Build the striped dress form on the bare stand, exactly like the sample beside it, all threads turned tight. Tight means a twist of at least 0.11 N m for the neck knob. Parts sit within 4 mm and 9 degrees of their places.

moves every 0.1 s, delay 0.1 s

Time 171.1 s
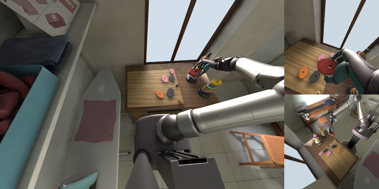C562 R599637370458591497493500600039t515509624i515582625m507545563r490542556l478541551e592549274

hold
hold
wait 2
R498500499
R497500499
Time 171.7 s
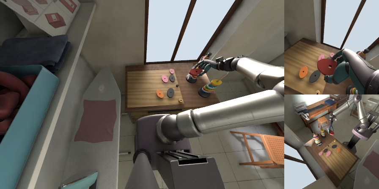C562 R600637370458591497493500600039t515509624i515582625m507545563r490542556l478541551e593549274

hold
hold
R498499499
hold
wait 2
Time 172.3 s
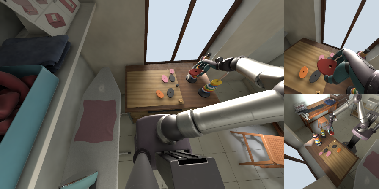C562 R599637370458591497493500600039t515509624i515582625m507545563r490542556l478541551e593549274

B500496500
B500486500
B500473500
B500461501
B500451501
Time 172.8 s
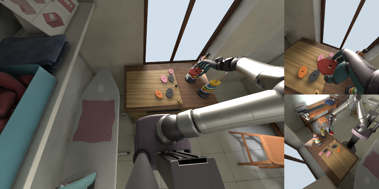C562 R599636370458591497493500600039t515509624i515582625m507545563r490542556l478541551e596549274

B501444501
B501439501
B501436501
B500436501
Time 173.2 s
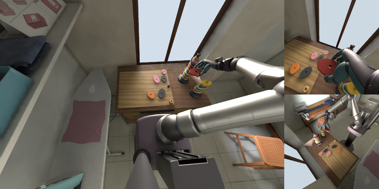C562 R599637370458591497493500600039t515509624i515582625m507545563r490542556l478541551e596549274

B500439501
B500444501
B500451501
B500461500
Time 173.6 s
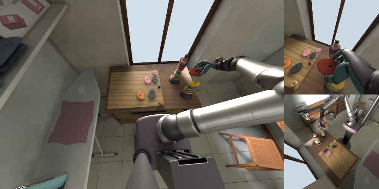C562 R599637370458591497493500600039t515509624i515582625m507545563r490542556l478541551e594549274

B500472500
B501484500
hold
hold
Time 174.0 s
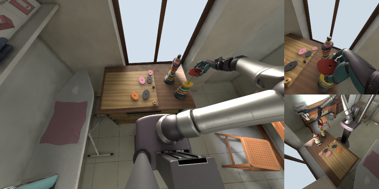C562 R598637370458591497493500600039t515509624i515582625m507545563r490542556l478541551e591549274

hold
hold
hold
hold
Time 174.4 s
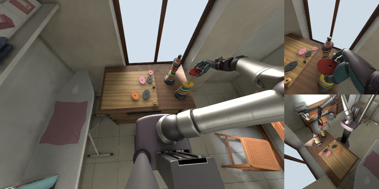C562 R599637370458591497493500600039t515509624i515582625m507545563r490542556l478541551e593549274

hold
hold
R503504497
R507510495500501500500
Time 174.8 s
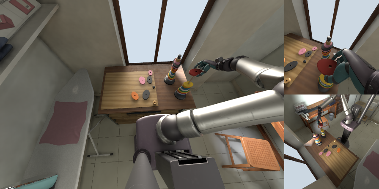C562 R599637370458591497493500600039t515509624i515582625m507545563r490542556l478541551e593549274

R507517495
R504521496
R500528498
R499534499
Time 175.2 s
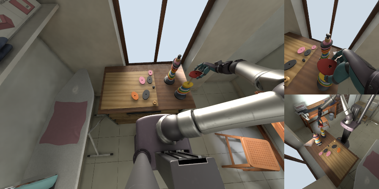C562 R601643368457590497494500600039t515509624i515582625m507545563r490542556l478541551e595551274

R498546499
R499556499
R499558499
R499552499
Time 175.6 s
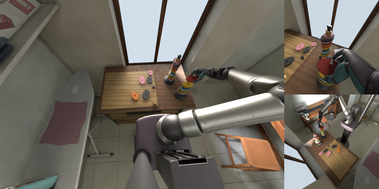C562 R601658368457590497494500600039t515509624i515582625m507545563r490542556l478541551e601559276

R499540499
R499528499
R499516499
hold
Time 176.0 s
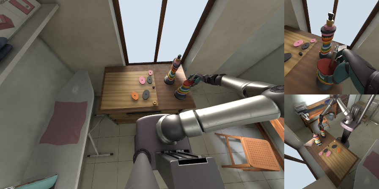C562 R601672368457590497494500600039t515509624i515582625m507545563r490542556l478541551e608568279

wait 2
Rt501514499i501486499r500501500
R499498499t500505500i500495500
R502486500500501500500t500499500i500501500r500499500
R504470502500503500500t500497500i500503500r500499500
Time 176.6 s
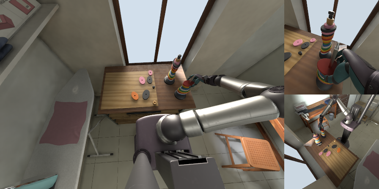C562 R601673368458591497494500600039t515509624i515582626m507545563r490543556l478541551e608569279

R505451504500506500500t500495500i500505500
R502439506500510500500t500490500i501511500m500499505r500500503l500499501
R494438507500512500500t500493500i501509500m500498507r500499504l500498505
R484444508500514500500m500499509r500499507l500499504
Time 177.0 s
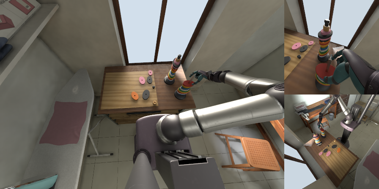C562 R602657370457590500501500600052t515501625i515591626m507544565r490541558l478541552e600557276

R466459509500515500500i500501500
R451474509500516500500m500501504r500500504l501500502
R438490508500515500500r500500502
R432502506500514500500r500500502l500500502
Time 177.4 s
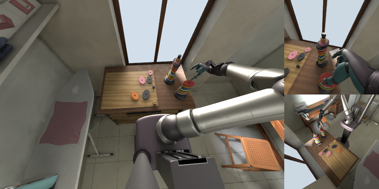C562 R592644374458591508519500598054t515499624i515594626m507543573r490540564l478540556e588545275

R430512505500513500500m500500501l500500502
R431519504500512500500
R433526504500512500500
R435531503500512500500l500500501
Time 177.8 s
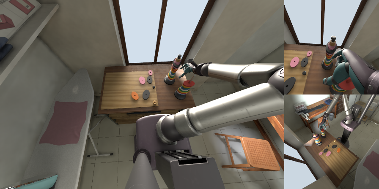C562 R572647376460591513531500595054t515499624i515594626m507544574r490540566l478540558e583541278

R438537502500513500500
R441540501500512500500
R444544500500512499500l501499501
R445546499500512499500e519552565
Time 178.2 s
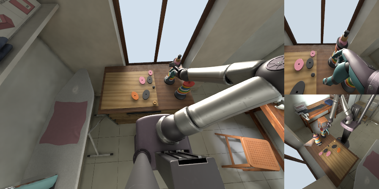C562 R549660377462590519546501589054t515499624i515594626m507544574r490540566l478540559e589551294

R445547497500513499500e510558572
R445546494500513500500
R444544490501513500500
R443542487501513499500
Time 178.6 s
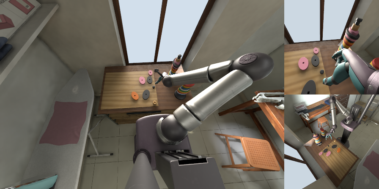C562 R531676377465591524558501581054t515499624i515594626m507544574r490540566l479539560e590570318

R442540484500514499500e457562572
R441538483500514499500e448563566
R441537481500514500500
R441537479500513499500
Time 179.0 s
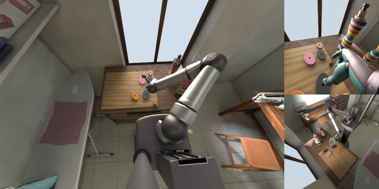C562 R512689372469591529570500571054t515499624i515594626m507544574r490540566l479539560e575590340

R441537478500513499500
R442538478500513499500e427562530
R445540479500513500500
R450542480500512500500
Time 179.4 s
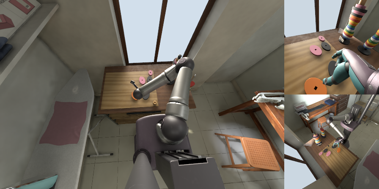C562 R495700366474591533579500561054t515499624i515594626m507544574r490540566l479539560e557605350

R462540485500509500500
R474534489500506500500
R487522494
hold
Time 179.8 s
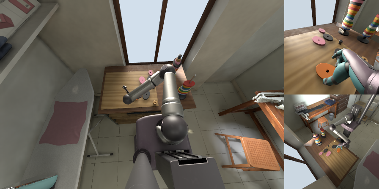C562 R481713361479591536586500552054t515499624i515594626m507544574r490540566l479539560e539622353

hold
hold
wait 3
R503499500
hold
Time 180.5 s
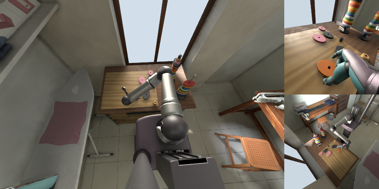C562 R479716361479591536586500551054t515499624i515594626m507544574r490540566l479539560e536624353

hold
hold
hold
R501508501t500505500i500496500
R501516502e498512498
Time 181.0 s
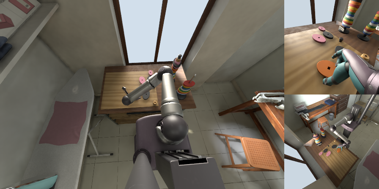C562 R480716361479591536586500551054t515499624i515594626m507544574r490540566l479539560e537624353

R501519501e499514498
R500515500t500504500i500497500
Rt500504500i500496500
R501503499t500504500
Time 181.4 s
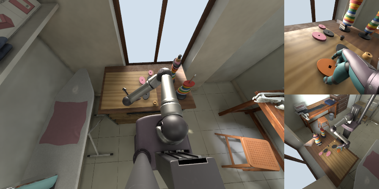C562 R480722362479591536586500551046t515505624i515589626m507544574r490540566l479539560e536628352

Rt500504500i500496500
Rt500504500i500496500
R501500499500501500500i500501500
Rt499505500i500496500m500500499l500500499
Rt500512500i501489500m500500497r500500497l500500498
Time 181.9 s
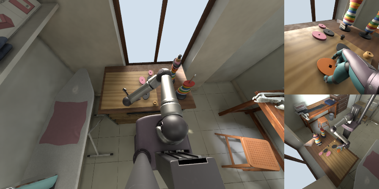C562 R480722362479591536586500551042t516508624i515586626m507544574r490540566l479539560e536628352

Rt500517499i501482499l501500497
Rt500517499m500500497r500500497
Rt500519498i501483498m500500497r500500497l501501497
Rm500500497r500500497
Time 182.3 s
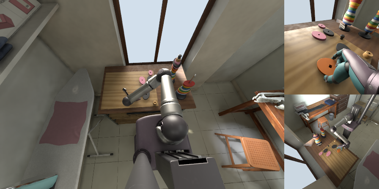C562 R480722362479591536586500550040t516509625i515584626m507544571r490540563l479539557e536628352

R502498500m500500497r500500497l500500498
R507487501t500518498m500500497r500500497l500500498
R514474503
R528461506m500500497r500501497l500501498
